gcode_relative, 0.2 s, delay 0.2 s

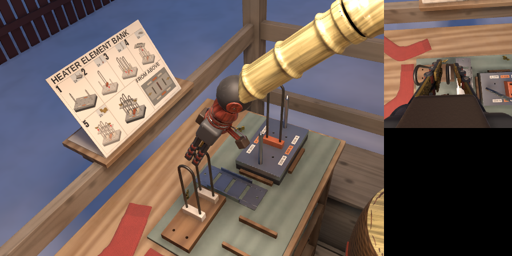R 639 -12 232, 45 -10 -89, -22 -97 0, 34. Camera 321 606 936, 35 -67 -66, -92 -37 -12

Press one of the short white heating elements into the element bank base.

G91 G1 X-0.3 Y0.0 Z-0.1
